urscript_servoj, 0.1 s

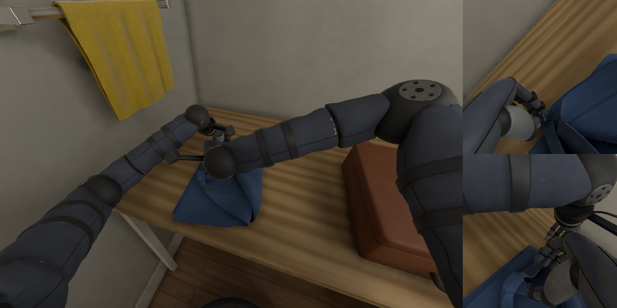R joints 106 5 -112 106 -136 66 -65, 516 124 884, 21 22 -95, 96 13 24, 37, tips 15 21 124, 21 72 125, 4 73 125, -12 73 121, -28 75 109. L joints 60 25 -52 85 46 -75 22, 650 94 837, 0 0 -100, -92 40 0, 0, tips 14 -47 121, 22 -54 126, 5 -55 125, -13 -49 122, -28 -51 110. Torso joints 580. Base. Head 6 43. Camera 133 8 1296, 73 7 -68, 10 -100 0
servoj([1.8459, 0.0816, -1.9494, 1.8541, -2.3804, 1.1585, -1.1302]) # right
rq_move(157) # right
set_thumb([0.015, 0.021, 0.124]) # right
set_index([0.021, 0.072, 0.125]) # right
set_middle([0.004, 0.073, 0.125]) # right
set_ring([-0.012, 0.073, 0.121]) # right
set_little([-0.028, 0.075, 0.109]) # right
servoj([1.0497, 0.4339, -0.9045, 1.4874, 0.7987, -1.3046, 0.3762]) # left
rq_move(255) # left
set_thumb([0.014, -0.047, 0.121]) # left
set_index([0.022, -0.054, 0.126]) # left
set_middle([0.005, -0.055, 0.125]) # left
set_ring([-0.013, -0.049, 0.122]) # left
set_little([-0.028, -0.051, 0.110]) # left
set_torso([0.580])
set_base([0.000, 0.000, 0.0000])
set_head([0.0978, 0.7520])

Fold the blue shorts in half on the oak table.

servoj([1.8795, 0.1009, -1.9324, 1.8642, -2.3159, 1.1641, -1.1702]) # right
set_ring([-0.013, 0.073, 0.121]) # right
set_little([-0.027, 0.075, 0.109]) # right
set_thumb([0.021, -0.079, 0.100]) # left
set_index([0.019, -0.031, 0.113]) # left
set_middle([0.004, -0.044, 0.119]) # left
set_little([-0.028, -0.052, 0.110]) # left
set_base([0.000, 0.000, 0.0004])
